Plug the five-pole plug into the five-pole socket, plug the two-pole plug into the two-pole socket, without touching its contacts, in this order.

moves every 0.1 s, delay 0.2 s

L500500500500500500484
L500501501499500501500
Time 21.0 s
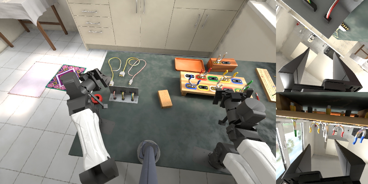C556 R610628336528515595406523524075 L459631359534528590416553515075

L501503503497501503500
L501506506493502506500
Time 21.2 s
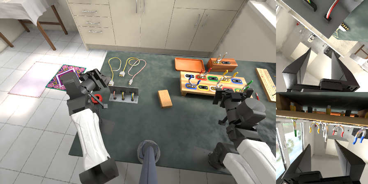C556 R610628336528515595406523524075 L459631359534528590416553515059

L501508508490503509500
L500510509488504512500
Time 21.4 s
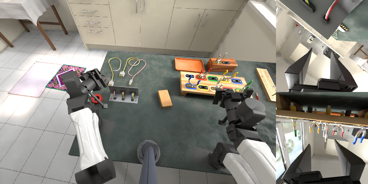C556 R610628336528515595406523524075 L460632359534531589415551514059

L499513510486504513500
L498513512485504513500
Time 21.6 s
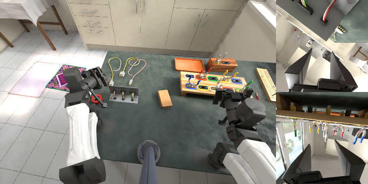C556 R610628336528515595406523524075 L460634361534540585413547513059

L498513513486504513500
L498511514487504514500
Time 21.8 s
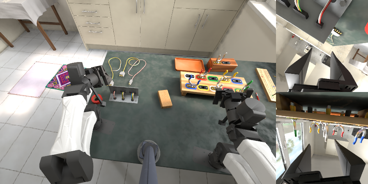C556 R610628336528515595406523524075 L460637362533552578409541511059

L498511514487504514500
L498510514487503513500
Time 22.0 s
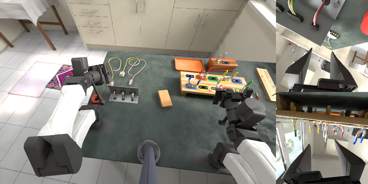C556 R610628336528515595406523524075 L460640364531563571407534510059

L498512512486503513500
L499511511486504513500
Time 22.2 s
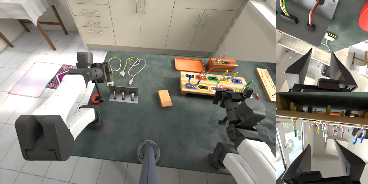C556 R610628336528515595406523524075 L460642366527572564404527510059

L499511511486504512500
L499510512486504512500
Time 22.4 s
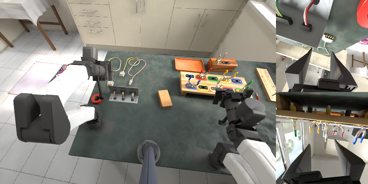C556 R610628336528515595406523524075 L459645368520582554402517510059

L500511511486504512500
L500510510487504511500
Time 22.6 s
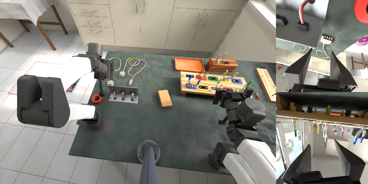C556 R610628336528515595406523524075 L459647370515588545401511511059

L500510508488504509500
L500507507491503507500
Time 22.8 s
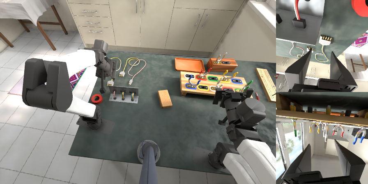C556 R610628336528515595406523524075 L459648372510592538401505513059

L500505505
L500502503498501502500
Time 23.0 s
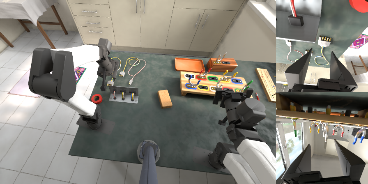C556 R610628336528515595406523524075 L459650373506595531401501515059

hold
L500500502500500501500
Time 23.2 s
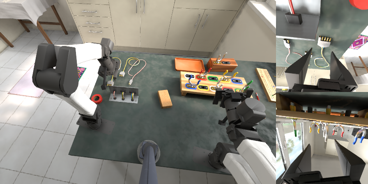C556 R610628336528515595406523524075 L459651374504596528401499516059

L500500501
hold
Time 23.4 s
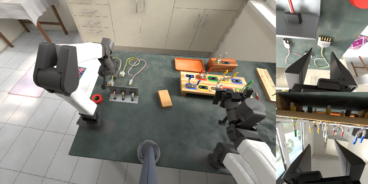C556 R610628336528515595406523524075 L459651374503596528401499516059

hold
L498504500501498498500
L496509498502496496500
L496515497501497497500
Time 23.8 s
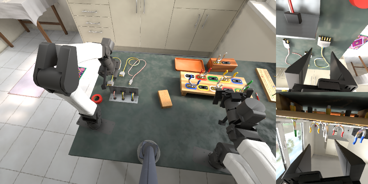C556 R610628336528515595406523524075 L459651374503596528401499516059

L496517497500498498500
L498514499
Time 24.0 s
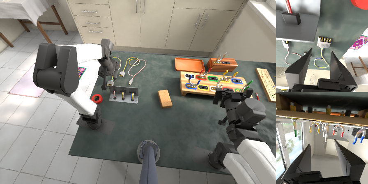C556 R610628336528515595406523524075 L458653374505596529401501513059

L499511499
L500507500499500500500
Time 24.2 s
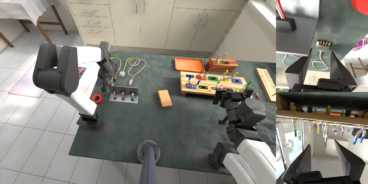C556 R610628336528515595406523524075 L457657373506595529401502512059

hold
hold
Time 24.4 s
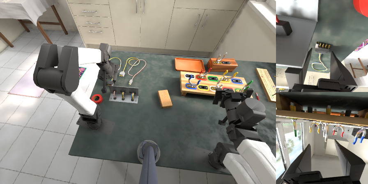C556 R610628336528515595406523524075 L457658373506595529401502512059

L500500500500500500460
L500500500500500500460
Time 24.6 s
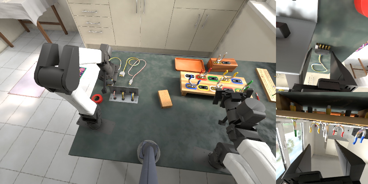C556 R610628336528515595406523524075 L457659373506596529401502512059

L499500500500500499460
L499501500500500499490
